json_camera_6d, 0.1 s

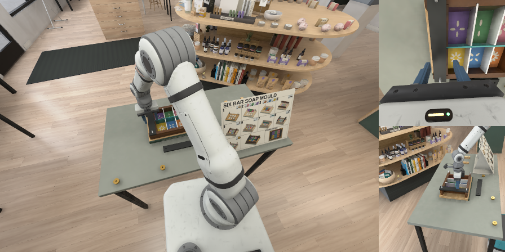R -218 -35 810, 0 59 81, 95 -26 19, 53. Base. Camera 1563, 0 -60 -80
{"arm": {"position": [-0.218, -0.035, 0.810], "rotation": [-0.318, -0.764, 0.561, 0.948, -0.257, 0.188], "gripper": 0.053}, "base": [0.000, 0.000, 0.000]}

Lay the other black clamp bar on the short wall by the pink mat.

{"arm": {"position": [-0.187, -0.030, 0.793], "rotation": [-0.516, -0.691, 0.506, 0.857, -0.416, 0.306], "gripper": 0.053}, "base": [0.000, 0.000, 0.000]}
